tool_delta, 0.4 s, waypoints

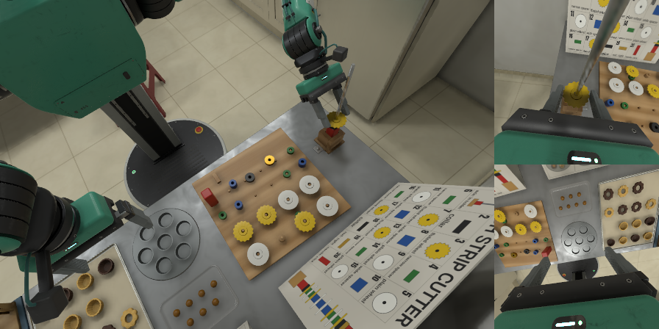R -275 410 66, 0 100 0, -82 0 -58, 110. L 158 577 401, 40 67 -63, -84 0 -54, 52. Camera 1457, -11 90 43, 99 13 0

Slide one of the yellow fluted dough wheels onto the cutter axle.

R500500500500500500500 L491500508500501500511
